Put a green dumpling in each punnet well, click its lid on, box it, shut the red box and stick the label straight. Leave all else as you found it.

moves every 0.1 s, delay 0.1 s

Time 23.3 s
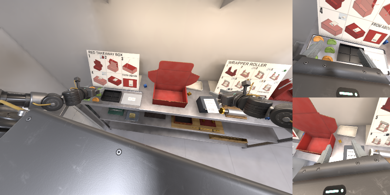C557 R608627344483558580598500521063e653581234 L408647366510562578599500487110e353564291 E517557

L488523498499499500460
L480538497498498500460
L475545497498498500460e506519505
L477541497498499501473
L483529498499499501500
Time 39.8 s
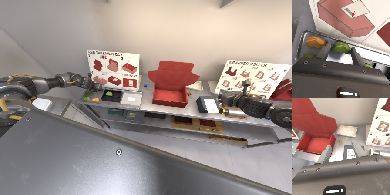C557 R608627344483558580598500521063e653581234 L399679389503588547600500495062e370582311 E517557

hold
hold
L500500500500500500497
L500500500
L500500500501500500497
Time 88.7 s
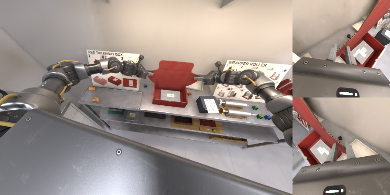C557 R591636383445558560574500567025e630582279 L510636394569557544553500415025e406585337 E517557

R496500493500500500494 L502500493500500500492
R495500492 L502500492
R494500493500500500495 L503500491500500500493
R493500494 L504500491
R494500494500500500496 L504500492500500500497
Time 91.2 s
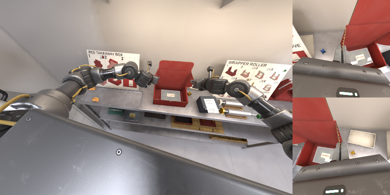C557 R582636373485565575598499520003e632591271 L517636382534565568589501455003e425594339 E517557

R491505493499520500500 L508504491500481500500e552546471
R492506491500518501500 L507506490501482499500e541544467
R492508489502516501500 L505508487502484498500e528531473
R493513485504510501500 L502513483503490498500e510510490
R494517482506504500500 L499517480505496498500e496495504
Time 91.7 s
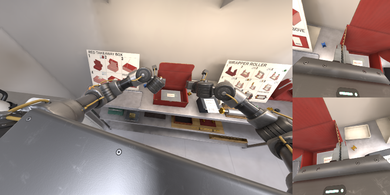C557 R578637370510563577599500487003e625598274 L520637377511563577599500486003e447612328 E517557

R496521480507500500500 L498521479507500498500e491485513
R496523481507499499500 L498524481507501497500
R497526483507499499500 L498526483506501497500
R498527485507499499500 L498528486506501498500
R498526489506499499500 L498527490505501498508
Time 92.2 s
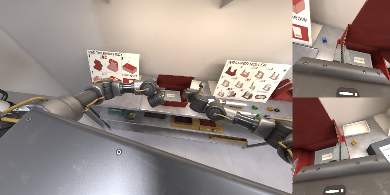C557 R576646361513552584599503484003e629596271 L519646368509551585599499490003e446606333 E517557

R499523493505500498500 L498524493504501498500
R499521495505500499500 L498522495503501498500
R499518496504500499513 L499519497503501498500
R500512498 L499512498
Re496501503 L499506500
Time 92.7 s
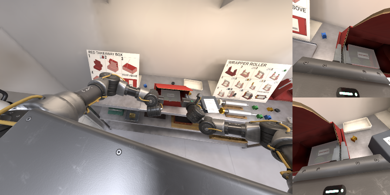C557 R575656356512543590599504485003e624600272 L518656364511542590599498489003e453600336 E517557

hold
R500500501500500499500
R500500500
hold
hold
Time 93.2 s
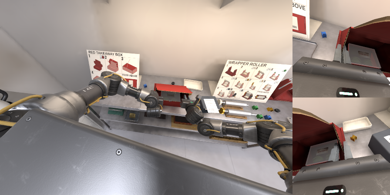C557 R575658356512542590599503485016e623601273 L518657363512542590599497488003e454599336 E517557

R499496491
R497491481500500500540
R497487473499501502540
R499485471499502505540
R502485473497502510528
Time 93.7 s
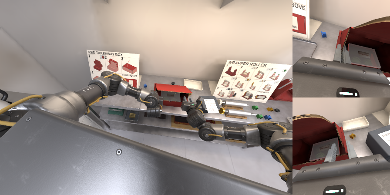C557 R575654348512543589599504484039e625601272 L518657364512542590599497488003e454599336 E517557

R504485477496503514500
R506483480495504517500e526479485
R505483480495504518500e528475484
R505482479495503519500e530471481
R505483479495503519500e529468480
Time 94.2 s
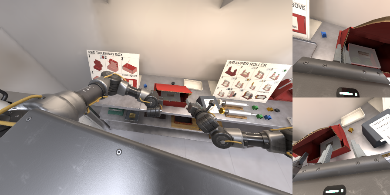C557 R577645337505552585593528478060e635594264 L518657364512542590599497488003e454599336 E517557

R505483480495504519500
R503484481494504519500
R499486484494503519500
R496487489494503519500
R491490494494503519500
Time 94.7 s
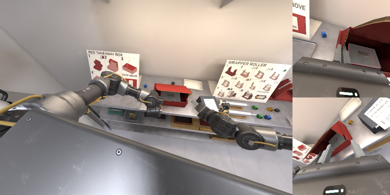C557 R578637328492558581578554469060e647578256 L518657364512542590599497488003e454599336 E517557

R488491500494503519500
R484492504494503518500
R481493507494504518500e495479520
R479493509494504518500
R479493510494503519500
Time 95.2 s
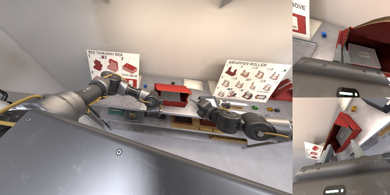C557 R571633329478561576555572459060e648566260 L518657364512542590599497488003e454599336 E517557

R479493510494503519500
R479493510494504519500
R479492509495504518500
R478492510495504518500
R479492510495503519500 L500501500500500500500
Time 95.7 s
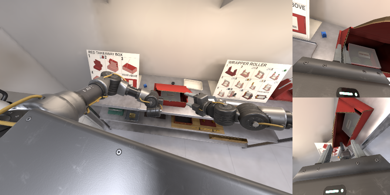C557 R560629333463558572528581449060e645562267 L518657364512542590599497488003e454599336 E517557

R479492510495503519500e494501509
R480492510495504518500e493504509
R480492510495504517500e493505509
R483493508496503515500
R488495505497502511500
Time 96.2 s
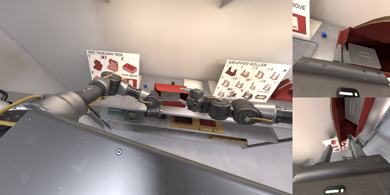C557 R550626338450551570499580440060e642564271 L518658363511542590599498489003e454600336 E517557

R494497502498501506500
hold
hold
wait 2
R497503505
R494507509501499500500
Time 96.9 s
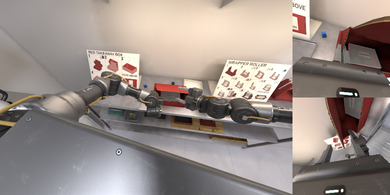C557 R548624339447549570492578439060e641565272 L518658363511542590599498489003e454600336 E517557

R491508512
R491508512
R491508511
R492508511
R492507510
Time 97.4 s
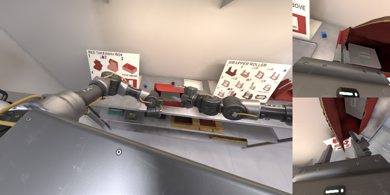C557 R544629345447548569492579439060e637568277 L518658363511542590599498489003e454600336 E517557

R493506510
R495504506
hold
hold
R500500500500500500460
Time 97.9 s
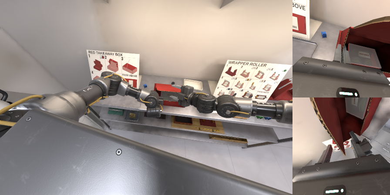C557 R541631348447548569492579439060e634571280 L518658363511542590599498488003e454600336 E517557

R500500500500500500460
R500500500499500500460
R500500500499500500460
R500500500500500500472
hold
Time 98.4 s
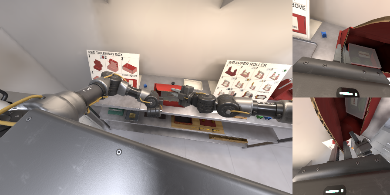C557 R541631348447549569492579439007e634570280 L518658363511542590599498489003e454600336 E517557

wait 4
L500500500500500500490
hold
hold
L501500500e498493505
Le497490507
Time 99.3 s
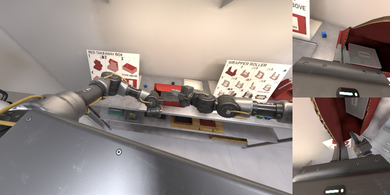C557 R541631348447549569492579439002e634570280 L518658363511541590599498489002e454600336 E517557

L500500500500501500514
hold
Le499495503
hold
hold
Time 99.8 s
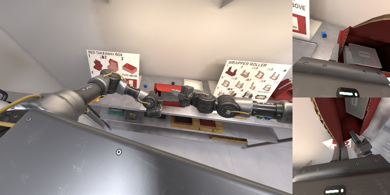C557 R541631348447549569492579439002e634570280 L518658363511541590599498488016e453597337 E517557

R500497503498500500500
R501492507494500501500e497478510
R501486513489500501500e494467515 L499497494
R502482518486500502500e493459516 L498494486500500500484
R502482518486500502500e490464515 L496492483499502500500
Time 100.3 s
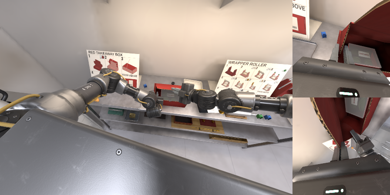C557 R541628350446553566492574433002e633564283 L518657363512541590599498488016e452597338 E517557

R502485515488500501500e490473512 L494491487497505501500
R501491510492500501500e494484507 L493492496494510502500
L492495505492515503500
L491499512491517504500
R503500502501502499500 L490501514490515504500e515420529
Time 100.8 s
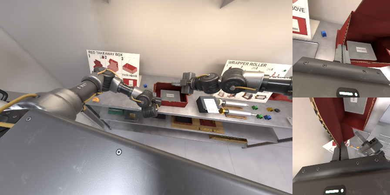C557 R542622356444562554491561421002e630552288 L516653359522548585597499476001e446592341 E517557

L493505516492510504500e523431518
L499510513495505503500e520461508
L501508508e511487501
L500503503e502498500
Le499500500
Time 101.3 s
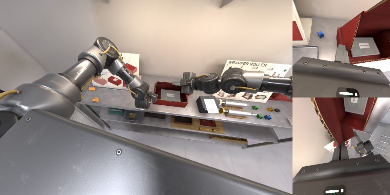C557 R543622357445562556490561422002e629551288 L514656365532557576592500461000e455566349 E517557

hold
hold
L500501500
L500501501
R499500499 L501502501
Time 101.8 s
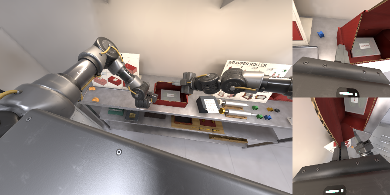C557 R543622357445562556490562422002e630552288 L514657365532557575592500461000e455566349 E517557

L501502501
L501505501
L501507501
L500509501
L500510500
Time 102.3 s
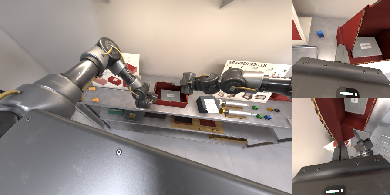C557 R542622356446562556490562422002e630552288 L514659366532557576592500461000e457566348 E517557

L500510500
R499500500500499500500 L500510499
R499500500
hold
hold
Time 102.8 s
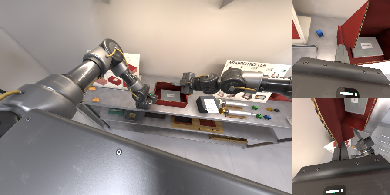C557 R543622357446562557490562422002e630552289 L514661366532555577592500461000e460567348 E517557

hold
hold
R500501499503499500500
R500502498508499500500
R500503497514499499500
R500503497518500498500
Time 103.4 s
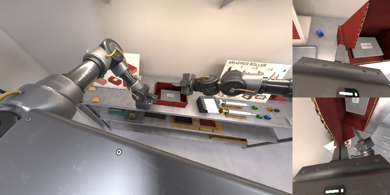C557 R543622356446560559490565425002e631554287 L514661366533555577592500461000e460567348 E517557

R500504497520500498500
R501504498520499498500
R501505500521499498500e503540485
R500505500522499498500e499541486
R500505501522500498500 L499509500
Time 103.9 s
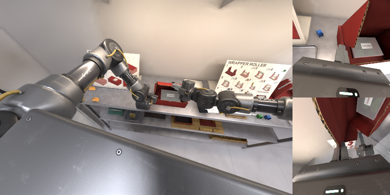C557 R543625354449541575494586449002e634570281 L514661366533555577592500461000e460567348 E517557

R500505502521499498500
R501505504521499498500
R501506504521499498500
R501507504521500498500
R501507505521500498500
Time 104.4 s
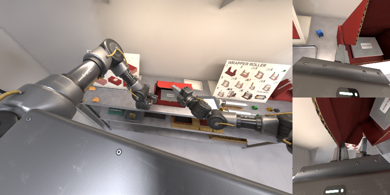C557 R543628355449515585498598481002e630589275 L515661366533555577592499461000e461567348 E517557

R501507505521500498500e481529497
R501507505521500497500
R501508505521500497500
R501508506520501498500
R501507506520501498500
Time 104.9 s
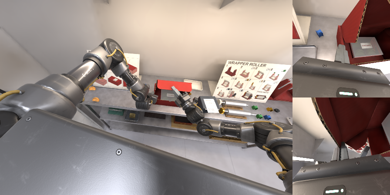C557 R543631356449487585502599516002e621604273 L515661366533555577592499461000e461567348 E517557

R501507506518501498512
R501507505508502499500
R500508502497503501518
R500511500488503502500
R500513500483503503506e513490500
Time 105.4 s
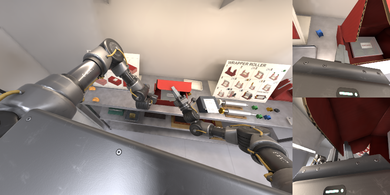C557 R543634357449472582505593535020e613612272 L514661367533555577592499461000e461567348 E517557

R499513499480503504500
R499515498479504503513
R499516497479504503500
R499515496480505502504
R499516496480505502500
